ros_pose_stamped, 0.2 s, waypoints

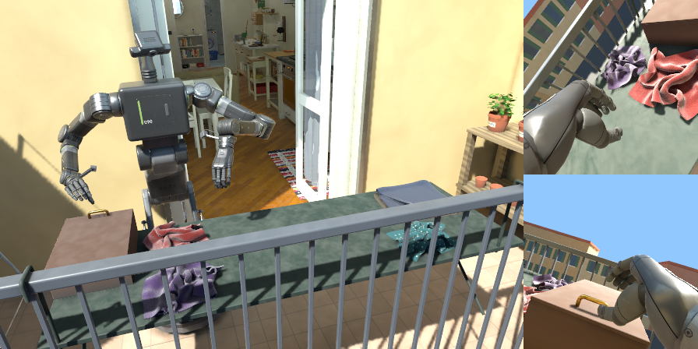R 295 -318 935, 72 43 -54, 62 -4 79, 44, tips 15 17 124, 21 77 125, 4 77 125, -12 77 122, -28 79 109. L 463 193 984, 0 0 -100, -86 51 0, 31, tips 15 -23 124, 21 -69 126, 4 -70 125, -12 -70 121, -27 -73 110. Base. Camera 1779 -34 1623, -87 26 -42, 31 95 -4
right_pose: {position: {x: 0.2954, y: -0.3177, z: 0.9352}, orientation: {x: 0.562, y: 0.675, z: 0.451, w: 0.159}}
right_gripper: {position: 0.0441}
right_thumb: {thumb_x: 0.0148, thumb_y: 0.0174, thumb_z: 0.1241}
right_index: {index_x: 0.0214, index_y: 0.0765, index_z: 0.1254}
right_middle: {middle_x: 0.0042, middle_y: 0.0766, middle_z: 0.1249}
right_ring: {ring_x: -0.0123, ring_y: 0.0771, ring_z: 0.1219}
right_little: {little_x: -0.0277, little_y: 0.0790, little_z: 0.1094}
left_pose: {position: {x: 0.4626, y: 0.1934, z: 0.9835}, orientation: {x: 0.494, y: -0.869, z: 0.000, w: 0.001}}
left_gripper: {position: 0.0312}
left_thumb: {thumb_x: 0.0146, thumb_y: -0.0235, thumb_z: 0.1244}
left_index: {index_x: 0.0206, index_y: -0.0692, index_z: 0.1258}
left_middle: {middle_x: 0.0039, middle_y: -0.0701, middle_z: 0.1250}
left_ring: {ring_x: -0.0123, ring_y: -0.0697, ring_z: 0.1211}
left_little: {little_x: -0.0272, little_y: -0.0726, little_z: 0.1096}
base: {forward: 0.0000, left: 0.0000, turn_left: 0.000}

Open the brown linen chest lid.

right_pose: {position: {x: 0.2964, y: -0.3176, z: 0.9347}, orientation: {x: 0.562, y: 0.675, z: 0.451, w: 0.159}}
right_gripper: {position: 0.0438}
right_thumb: {thumb_x: 0.0149, thumb_y: 0.0172, thumb_z: 0.1242}
right_little: {little_x: -0.0277, little_y: 0.0791, little_z: 0.1094}
left_pose: {position: {x: 0.4625, y: 0.1935, z: 0.9835}, orientation: {x: 0.494, y: -0.869, z: 0.000, w: 0.001}}
left_thumb: {thumb_x: 0.0144, thumb_y: -0.0230, thumb_z: 0.1242}
left_middle: {middle_x: 0.0042, middle_y: -0.0706, middle_z: 0.1247}
left_ring: {ring_x: -0.0124, ring_y: -0.0690, ring_z: 0.1213}
base: {forward: 0.0000, left: -0.0001, turn_left: 0.000}
